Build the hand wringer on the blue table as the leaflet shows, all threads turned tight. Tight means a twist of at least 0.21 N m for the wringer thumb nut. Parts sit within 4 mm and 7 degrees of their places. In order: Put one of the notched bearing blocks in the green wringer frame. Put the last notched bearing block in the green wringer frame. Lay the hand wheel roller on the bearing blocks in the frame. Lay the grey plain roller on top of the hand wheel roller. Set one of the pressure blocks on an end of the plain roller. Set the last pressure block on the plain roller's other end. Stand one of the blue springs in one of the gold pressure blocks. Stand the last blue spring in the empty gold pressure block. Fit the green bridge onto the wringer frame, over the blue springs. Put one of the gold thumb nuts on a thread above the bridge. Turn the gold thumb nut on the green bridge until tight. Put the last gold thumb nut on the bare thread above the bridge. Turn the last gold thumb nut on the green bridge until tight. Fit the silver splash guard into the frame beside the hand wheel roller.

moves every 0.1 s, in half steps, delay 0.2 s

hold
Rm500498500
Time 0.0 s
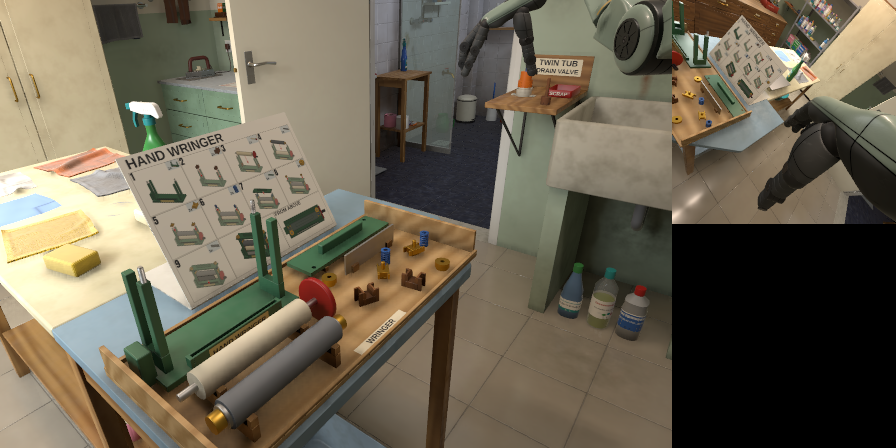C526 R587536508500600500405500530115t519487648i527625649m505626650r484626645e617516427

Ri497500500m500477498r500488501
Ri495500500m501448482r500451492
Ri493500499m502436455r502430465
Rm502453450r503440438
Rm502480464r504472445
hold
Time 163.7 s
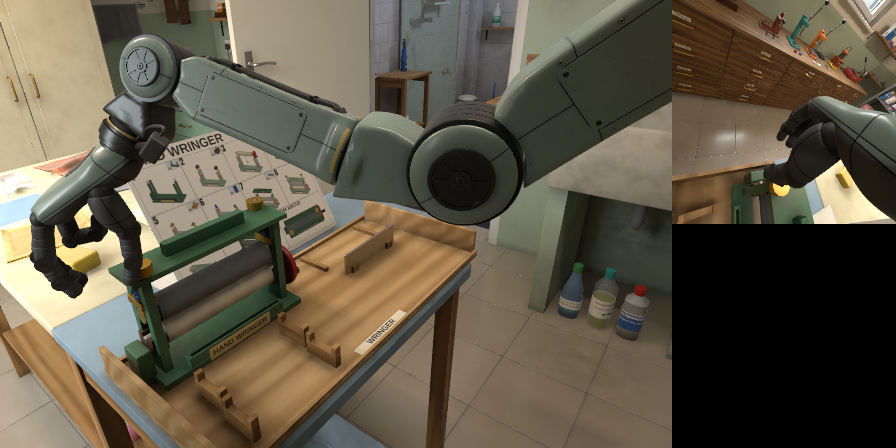C526 R420573372501600500403501477038t529527649i531585650m508584650r486549579e527532356

R556504514t492493501
R550502475t496490501
R520502446t500492501
R486502442t503495501
R460502464t506500501
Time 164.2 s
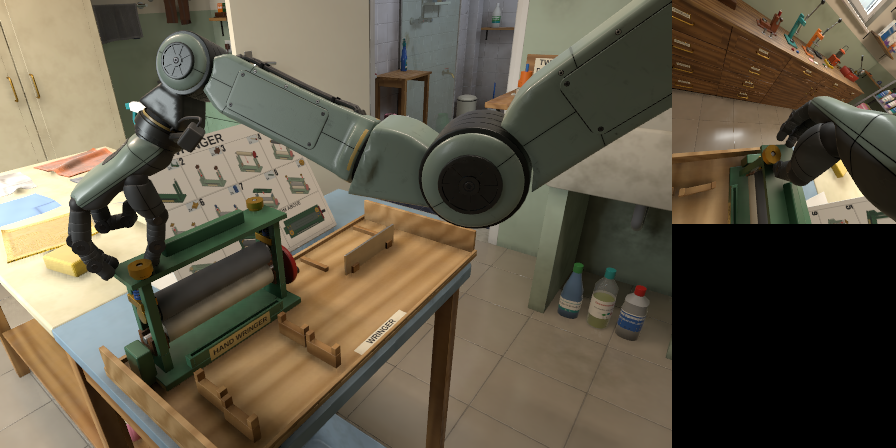C526 R430573376499600500403499477037t512529648i531585650m508584650r486549579e534540355

R445502495t507507500
R455500529t502512499
R475498554t496513498
R509498558t491513498
R536500553t487513498
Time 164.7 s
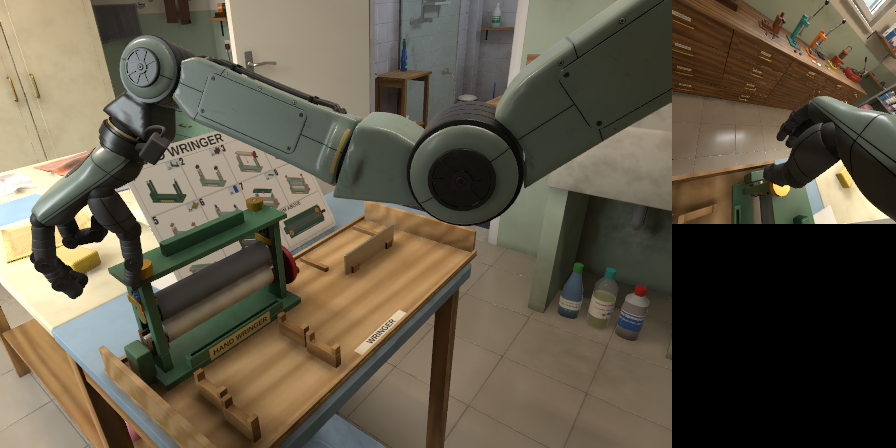C526 R421573372501600499403501477047t532519650i531585650m508584650r486549579e527533356

R550504525t483504499
R548504500t479493502
R524500485t476487503
R492500477t477485502
R459500481t476490499
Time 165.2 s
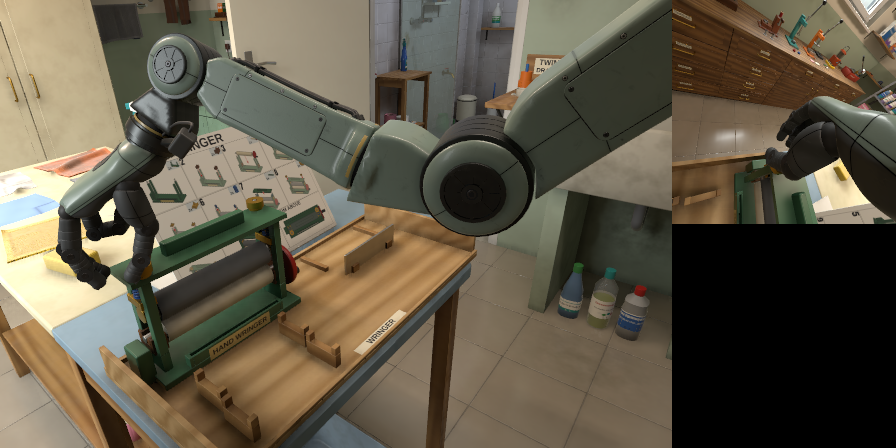C526 R429573373500600500403500477027t531539647i531585650m508584650r486549579e534541355

R439502494t480495498
R443502530
R463502567t484507498
R511502583t483506498
R556502561t500501500
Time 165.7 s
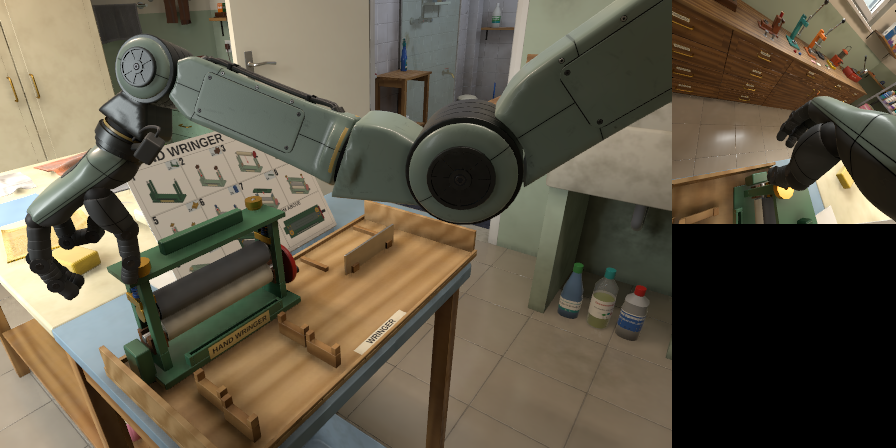C526 R419572371501600500403501477039t518527648i531585650m508584650r486549579e525530357

R563498502t513501501
R547498451t514500502
R515502435t510499501
R483502444
R457500466t505504500
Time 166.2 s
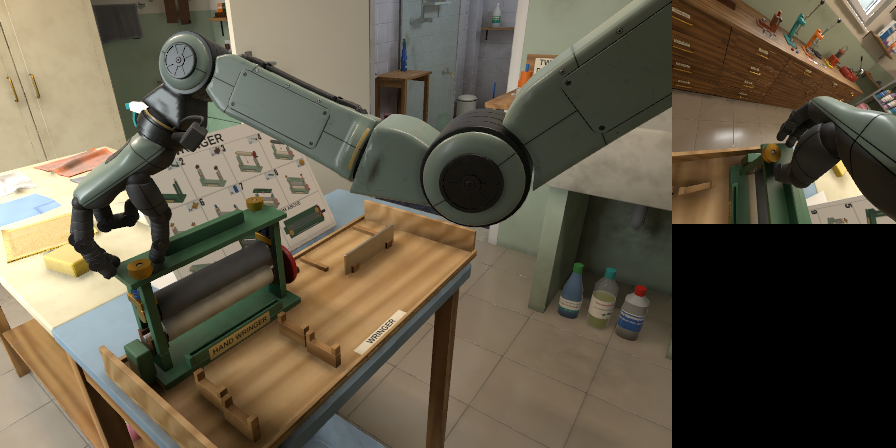C526 R430573376499600500403499477039t516526649i531585650m508585650r486549579e534541355

R440498491
R441498531t500507499
R460498564t496507499
R507498574t491513498
R552502569t483515498
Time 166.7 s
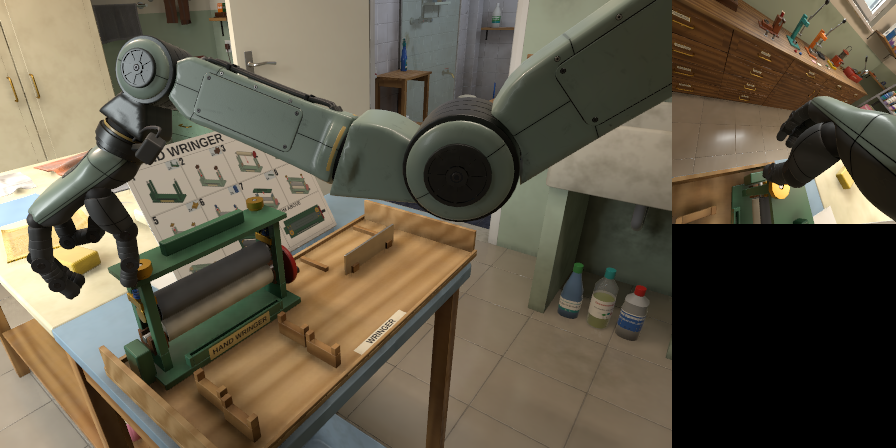C526 R419573372502600499403501477048t534518650i531585650m508585650r486549579e525530357

R566508524t480505499
R554508480t476495501
R518504450t480497499
R482498450t484503498m500495499
R455500460t493503499
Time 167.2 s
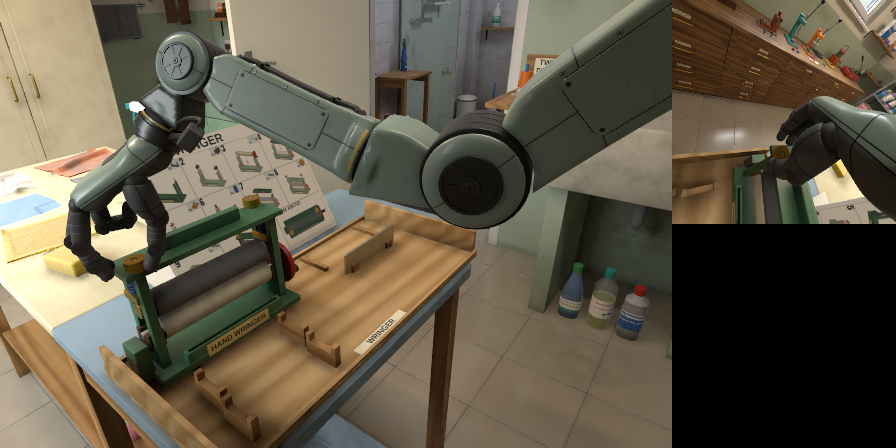C526 R430573376500600500403500477039t519529648i531585650m508588651r486549579e534541356

R436498482t501509499
R433498522t504520499
R446500557t503531498m500501500
R498504570t498533497
R553506563t494522496
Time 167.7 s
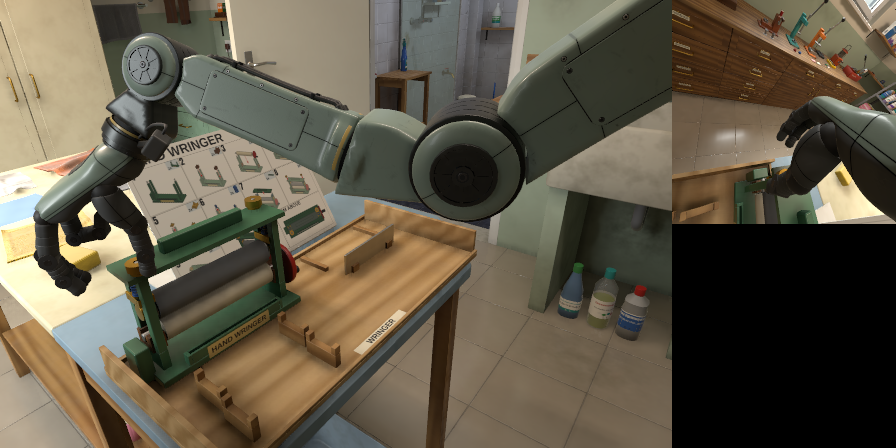C526 R420572373501600500403501477051t519514649i531585650m509584650r486549579e525530357

R567506516t492510498
R551500469t491500500
R519500448t493499500m499495499
R482496450t494502499m499495499
R451496465t499505498
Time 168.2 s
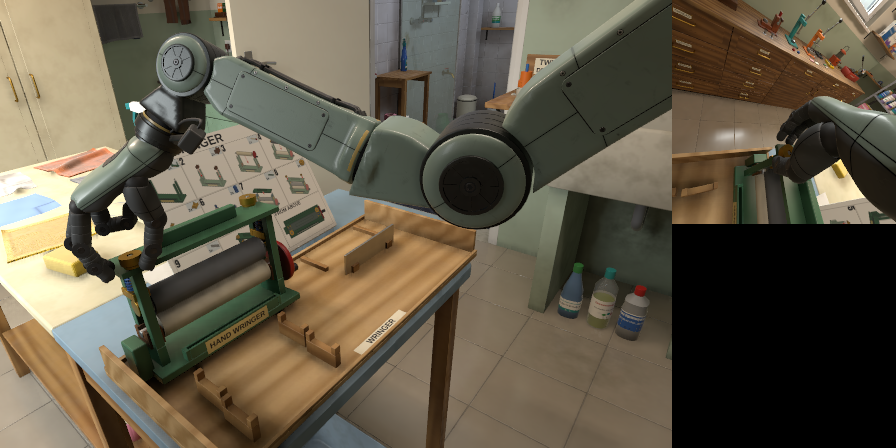C526 R431574375500600500403500477035t518532649i531585650m509587650r486549579e535541355

R434498486t501509498m499500500
R435498528t498512497m500501500
R459498565
R515498571t502496501
R561496553t503493502
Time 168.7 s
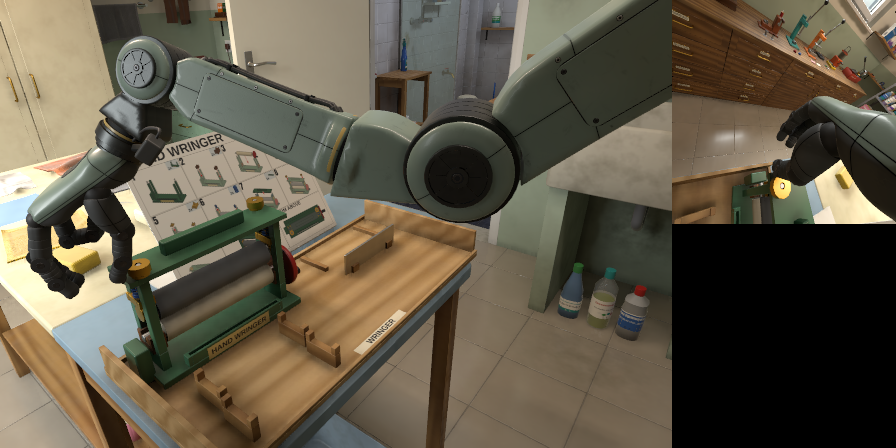C526 R418573374501600500403501477030t516535647i531585650m508585650r486549579e525529358

R567498497t503492502
R549498451501498502500t502495501
R530504459502484499500
R517504489501468497500
R509502506499448498500
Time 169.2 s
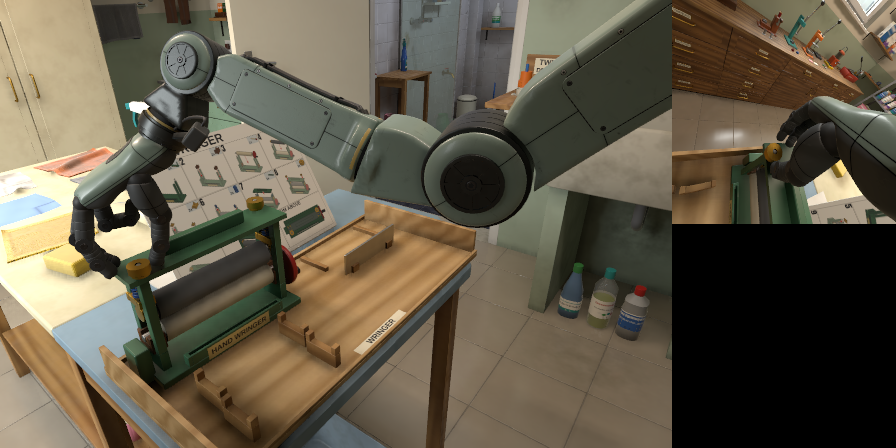C526 R430573376499600500403499474038t519528649i531585650m508585650r486549579e535540357

R505500504499436498500
R501500502499456498500
Rt495500500
Rt493501500m500500501
Rt492501499
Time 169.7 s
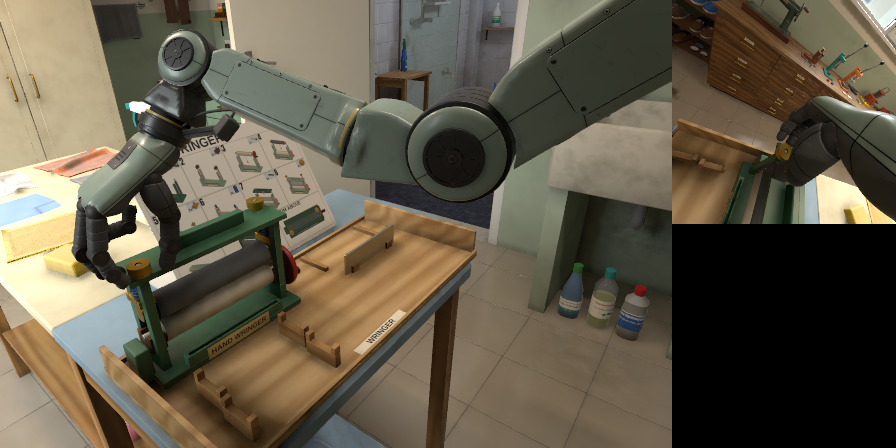C526 R433573376500600500422500438039t525527649i531585650m508585649r486549579e529532363

Rt494503499i500499500m500499500
R497500502t495506499i500495500m500495499
Rt495509500i500492500m500499500
Rt496512500i500490500
Rt495511499i500495500
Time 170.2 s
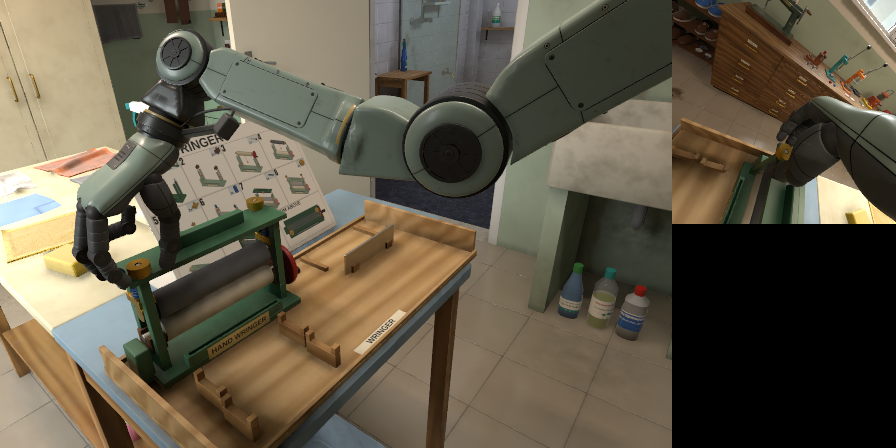C526 R433573376500600500422500438037t524528649i531582650m508585650r486549579e529532363

Rt495506499i500495500
Rt495502499i499500500m500498499
Rt496514495i499494498m500492497r500500498
Rt497527490i498489496m499486495r500500496
Rt499535486i498484494m499482493
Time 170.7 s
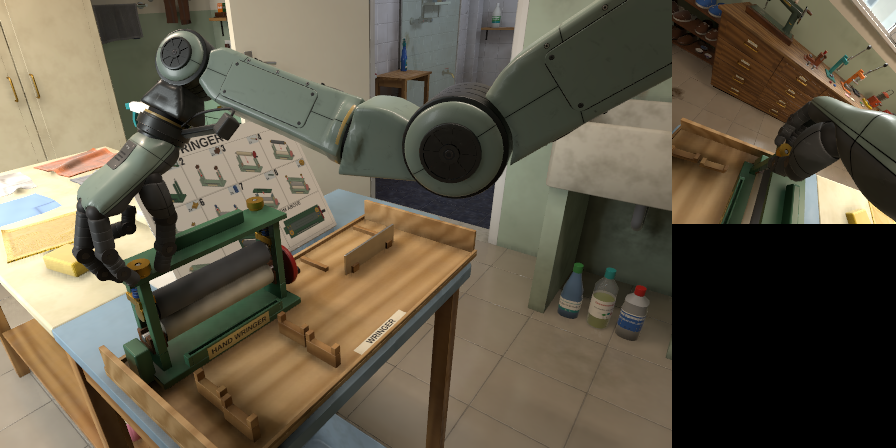C526 R433573376500600500422500438020t526539648i530573649m508584650r486549578e529532363

R498498504501504502500t498529488i498487495m499482493r500500497
R496498505501532502500t498527489r500500497
R494498506502562499500t496523490m499480493r500500497
R498498511502576499500m499482494r500501497
R501498516503578501500t495513494r500501497
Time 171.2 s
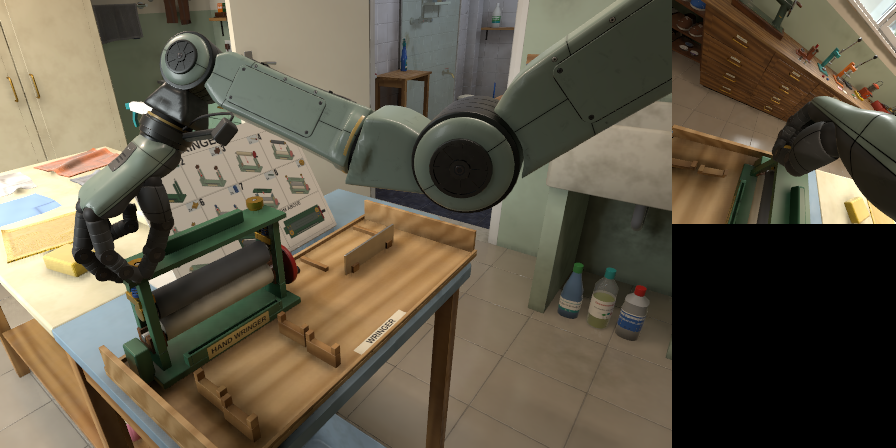C526 R432574374500600499410500456000t529556643i529566647m509583650r486549573e533538359

R503498519503578501500i499490496r500501497
R505498523502570499500r500501497
R507500526503542498500r500501497
R502500506500490500500t497510495i498489496r500501498 B500500500
Rm495481492
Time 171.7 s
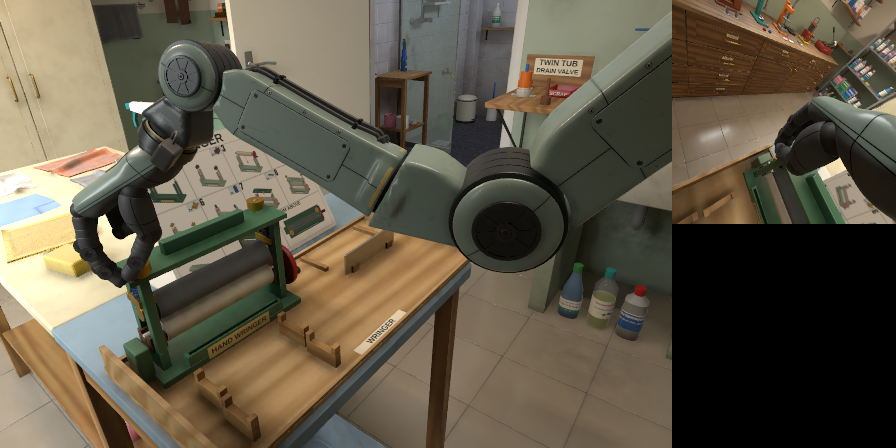C526 R431573372500600498401500510000t526558642i530569648m512585651r486551569e538546350

Rr500501499
Ri499489496
R506498506t498509495
Rt498505496i499491497m498488495r500501499
Rt497498500i499495499m499492497r500501497
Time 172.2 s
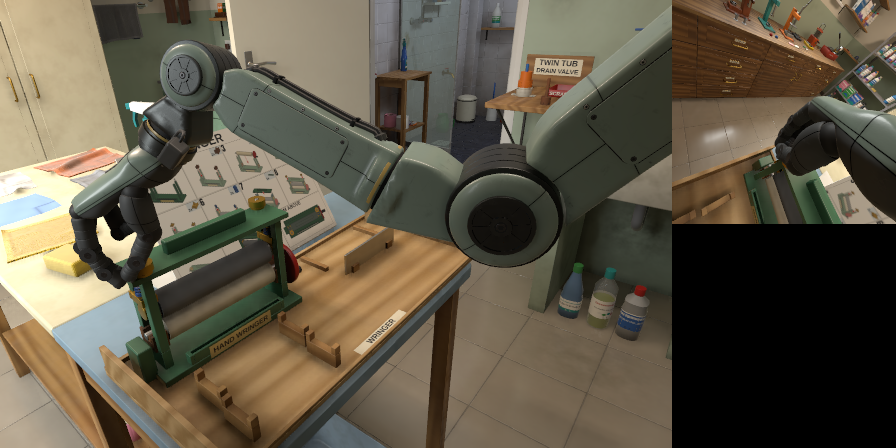C526 R431574372499600497400499501000t524558642i530570648m509579649r486552567e538545351

Rt496491503i500499500m499496498
Rt496485505i501504501m499500499r500501497
Rt497483505i501506502m499502500r500501500
R502496506t499497501i500501500m500497499r500499504
Rt502516494i499492497m499490496r500498505
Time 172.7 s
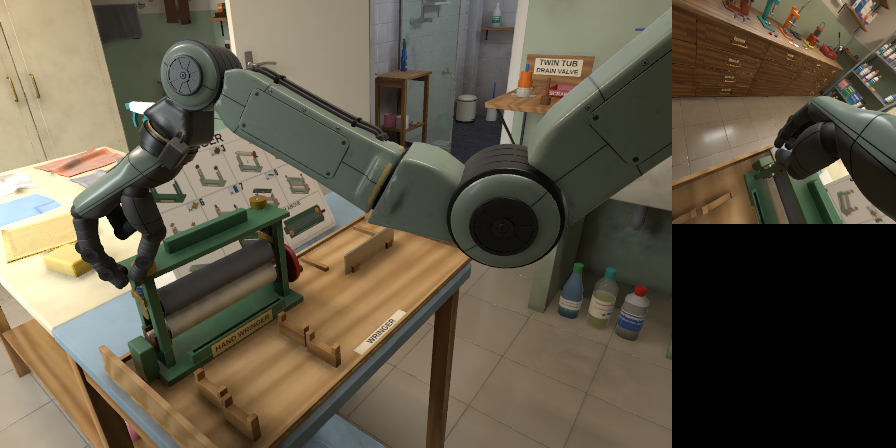C526 R431573373500600498400500501013t520544646i531572650m508581649r487552564e538545351

Rt504528488i498485494m499484494
R501498502t503522491r500500501
Rt501512494i498492497r500501498
Rt501507497i498493498m500496499
Rt500496502i499500500m500501501r500499502
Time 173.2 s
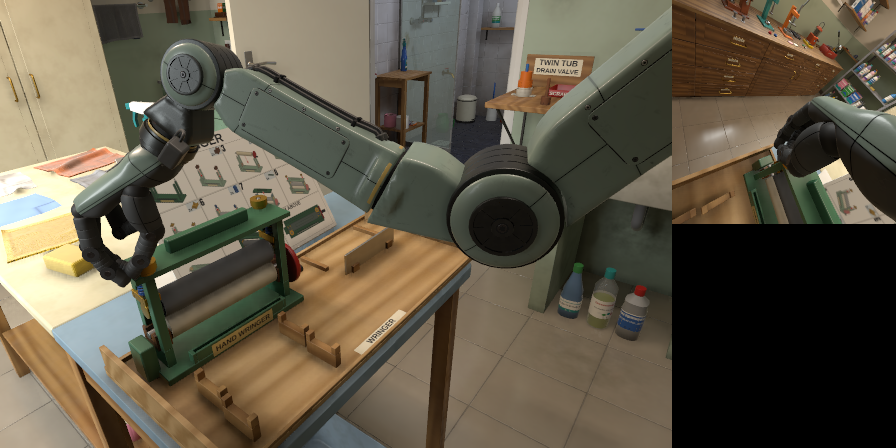C526 R431573373500600498400500502000t521558641i530567648m508571646r487551568e538545351

Rt498479506i501511502m500509503r500497508
Rt498471507i501516502m500513503r500499509
Rt498471505i501515501m500512502r500499507
Rt499485502m500506501r500499505
Rt500495500
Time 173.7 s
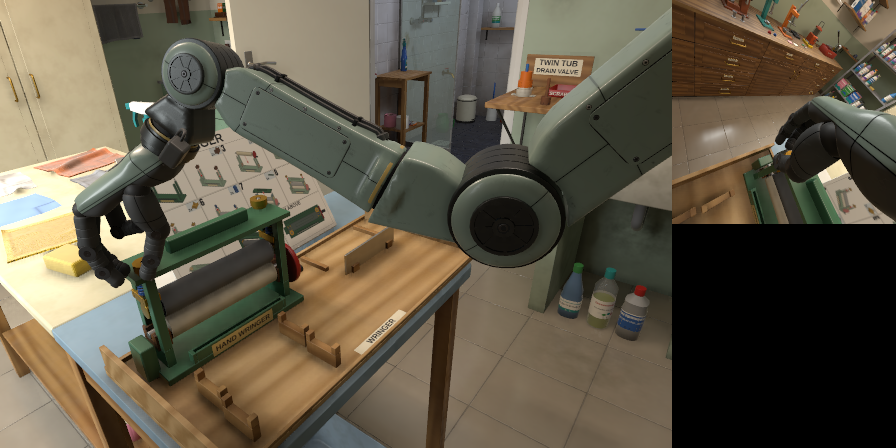C526 R432573373500600498400500502032t520532648i531582650m508583649r487549576e538545351

hold
R500496500t500501500r500500501
R500486500
R501478502500498500500
R502476506500490500500
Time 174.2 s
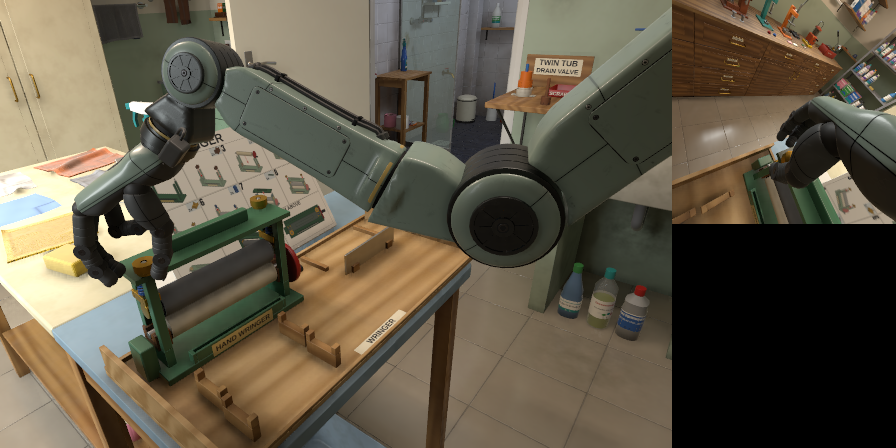C526 R432572373500600498400500502039t520527648i531585650m508585650r487548580e538545351

R503476512502480499500
R507482522504468500500
R508490523504462500500
R506496520502470499500
R502498511500482500500
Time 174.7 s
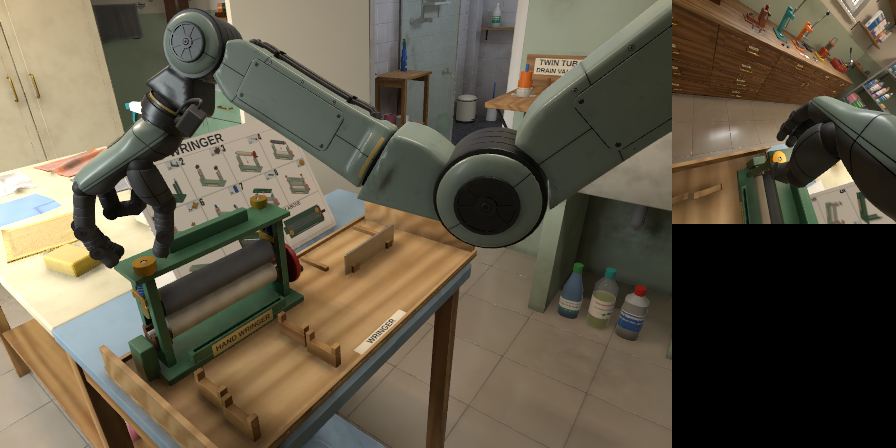C526 R433567377500600501402500480039t519527648i531585650m508585650r487548580e535541357

R500498504500490500500
R501498502
hold
R500500500500500500500
hold
hold
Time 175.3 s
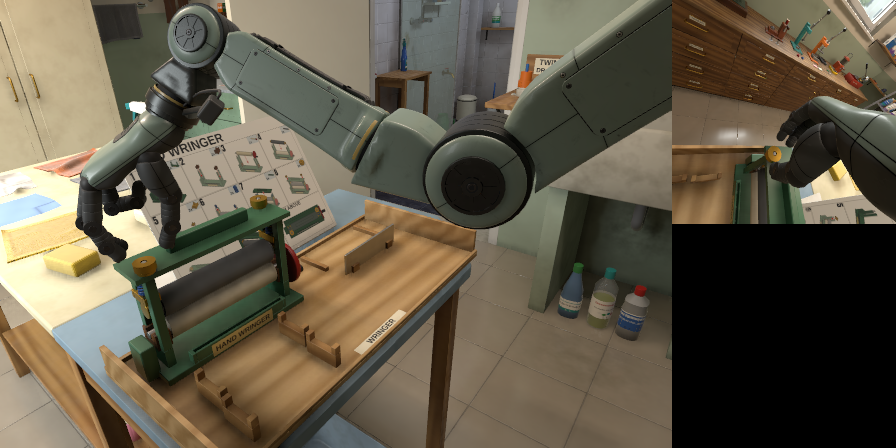C526 R433566379500600501404500470039t519527648i531585650m508585650r487548580e534539359

R502500499
hold
hold
R499512498
R498526497
R500530496497500499500
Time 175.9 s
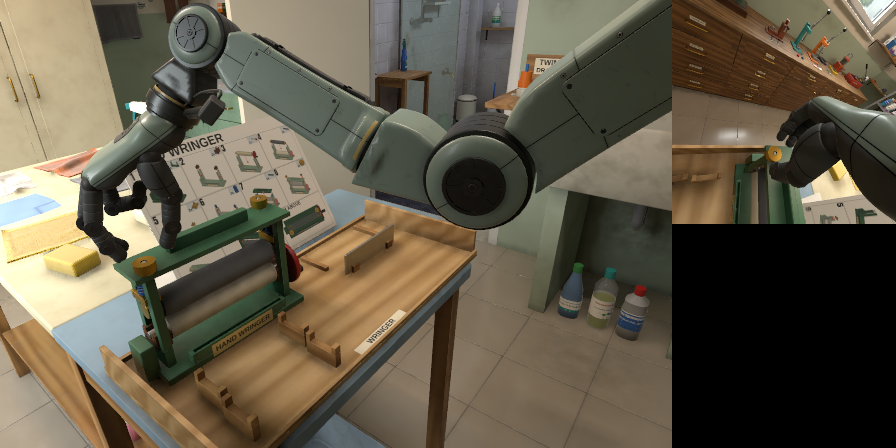C526 R433567379500600501404500471039t519527648i531585650m508585650r487548580e534539359

R499526498
R500516500
hold
hold
hold
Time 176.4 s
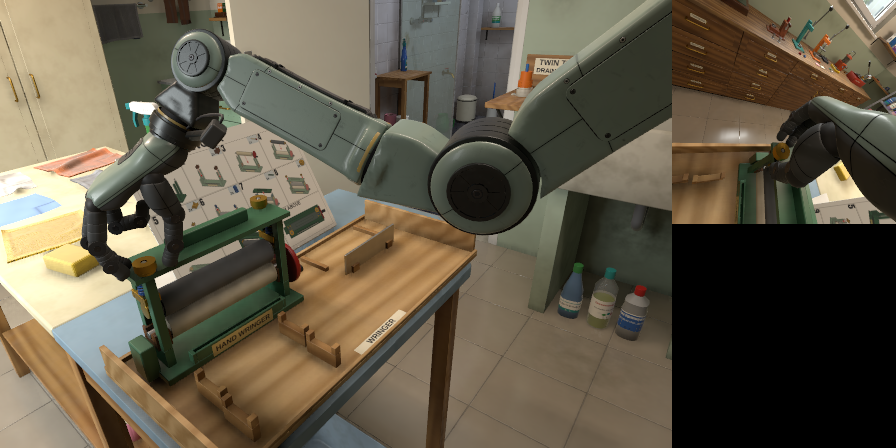C526 R433573379500600500404500471039t519527648i531585650m508585650r487548580e535540358

hold
Rt500503500i500498500m500497500
Rt500506500i500494500m500493500
Rt500509500i500491500m500490500
Rt500510500i500489500m500493500
Rt500503500i500496500m500498500
Rt500498500i499500500m500498499
R503500501t501511497i498495498m500493497r500500498
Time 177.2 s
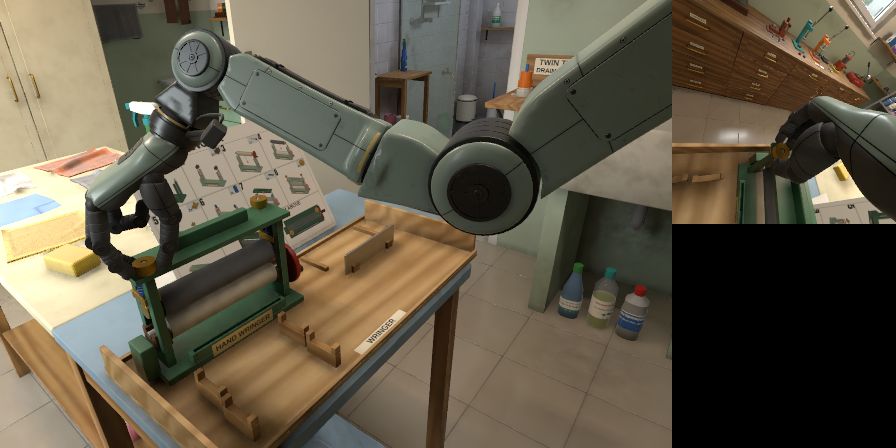C526 R433573378500600500404500471022t520536649i531577650m508577650r487548580e535540358

Rt502524492i498488496m500487495r500500496
Rt504533487i498483494m499482492
Ri498483494r500500496
R500498500500514500500i497483494m499482492r500500497
R500498500500538500500r500500497
R500498500502556499500t503530488r500501497
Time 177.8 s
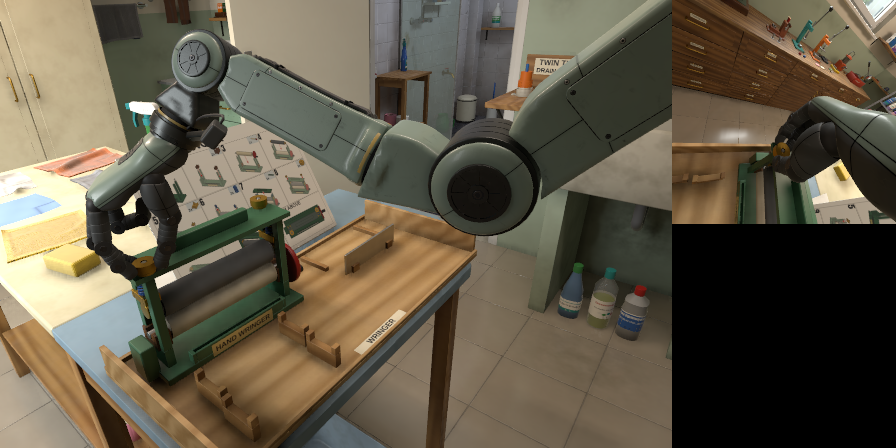C526 R433573379500600500404500472018t520539648i531576649m507576650r487548575e536541358

R502498499503562501500r500501497
R502498499501548502500
R500498500500522500500t502530488r500501497
hold
hold
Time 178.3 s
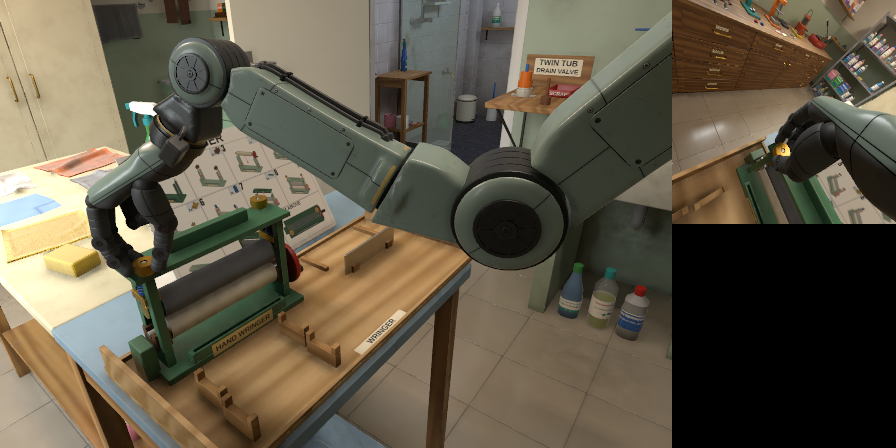C526 R433573378500600500401500517018t520539648i531576649m507575649r487549570e539546351

R501498502500524500500r500502498
R501498502500548500500
R500498500502556499500
R500498500502558499500
R500498500501558502500
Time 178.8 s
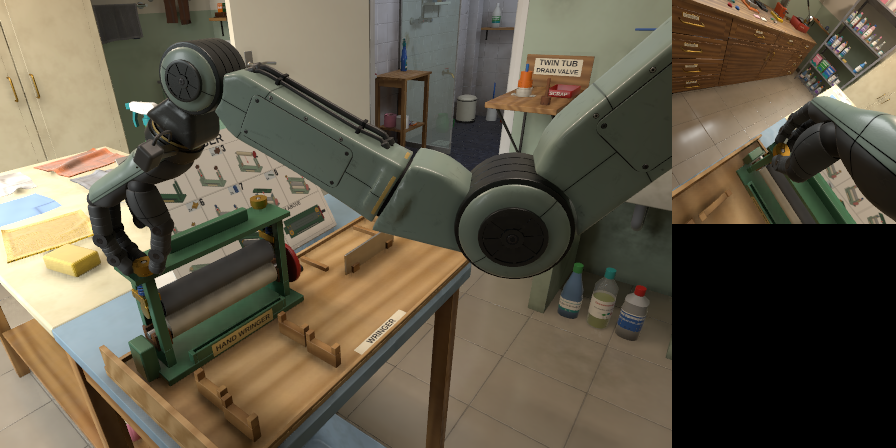C526 R433573378500600499408500540018t521539648i531576649m507575649r487552567e539547347

R501498502501554502500
R503498501502532499500
R501498502502510499500
Rt500530488
hold
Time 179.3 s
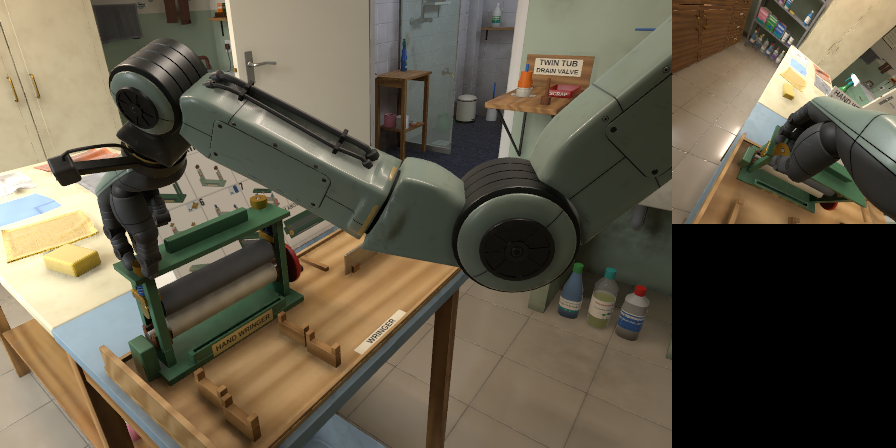C526 R433573378500600500433500574018t521539648i531576649m507575649r487552567e536546342

R501498502500502500500
R501498502500522500500
R501498502499542498500
R501498502499548498500
R503498501500550500500
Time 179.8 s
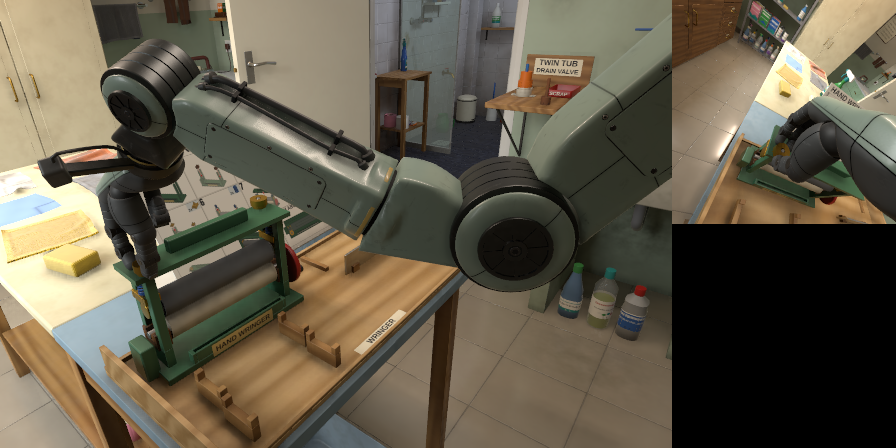C526 R433573378500600500442500582018t520538648i531576649m507575649r487552567e533543340

R503498501500552500500
R503498501502548499500
R504498502502528499500
hold
hold
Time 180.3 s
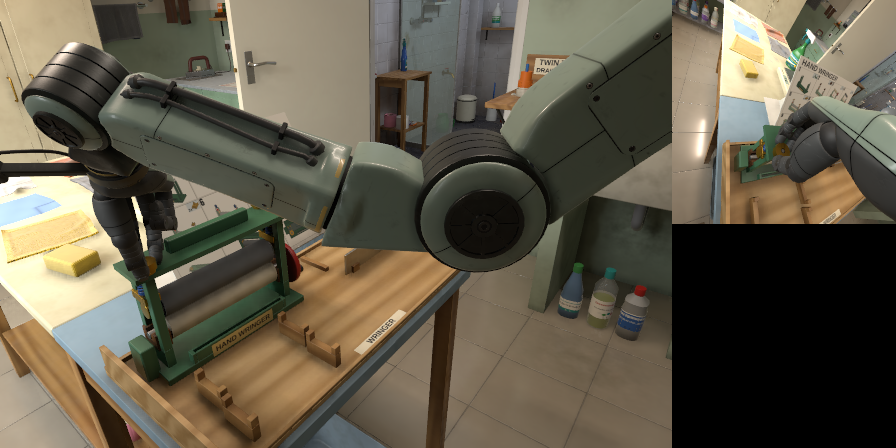C526 R432573378500600501484499599018t520538648i531576649m507575649r487552567e525536338

R503498501500500500500
hold
hold
hold
Rt500526490i498486495m500486494
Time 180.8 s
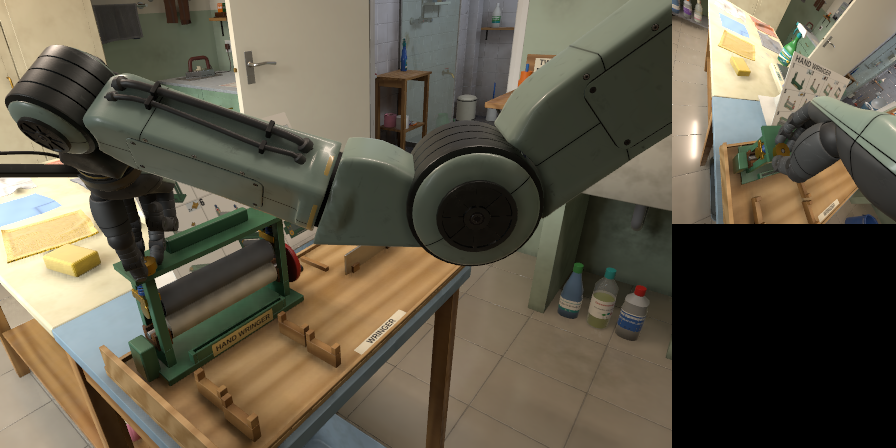C526 R432573378499600501486499599019t520537648i531576650m507575650r487552567e525536338

Rt500511497i499494499m500494498
Rt500499500i500501500m500500501
Rm500501500
hold
Rt499500500i500501500m500501499
Rt499499500i500502500m500502500
Rt499494500i499506500m500506500r500499502
Rt499491500i499509500m501507500r500497507
Rt500493500i500507500m501506500r500497508
Rt500497500i500502500m501506500r500498508
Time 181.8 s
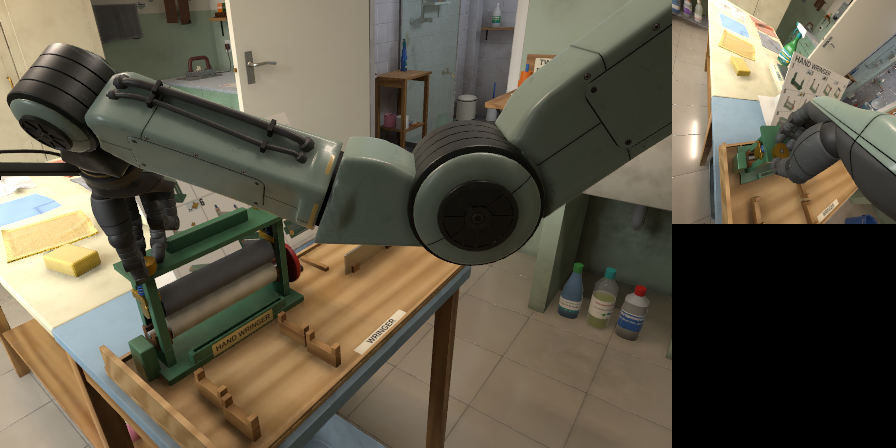C526 R433573378500600501486499599029t519532648i531581650m507579650r487551568e525536338

Ri500499500r500499506
Ri500498500m501504501r500500504
R500500504m501504501
R502500506499498498500
R502500506499474498500
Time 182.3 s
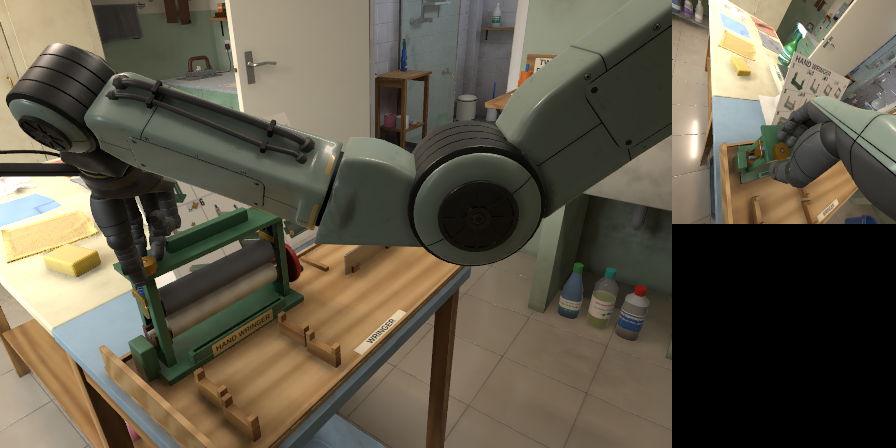C526 R433573378500600501485499599038t519527648i531585650m509584649r487548579e525536338

R500500504500444500500m499504501
R501500502498428501500m499500500
R503498501498424501500m499498500
R500498500500426500500
R499500498500428500500m500498500
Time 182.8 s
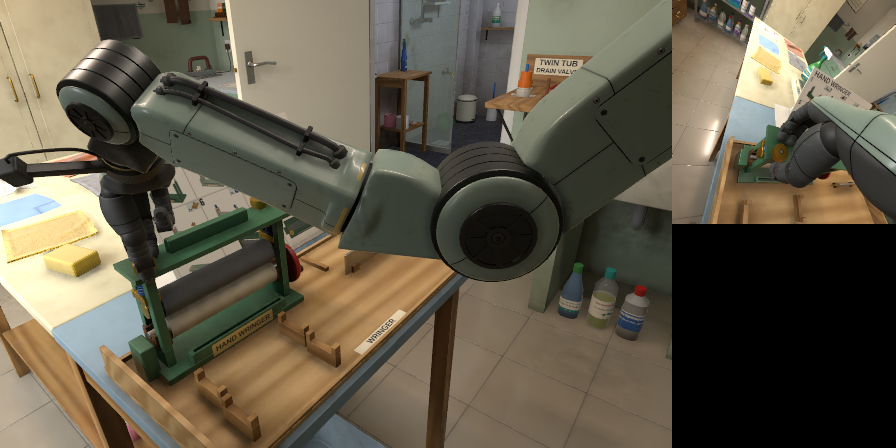C526 R433573379501600500446500584039t519527648i531585650m508587650r487549579e534544341

R500500500498428501500
R501500502498428501500
R501500502498428501500
R500498500498428501500
R498498501498428501500
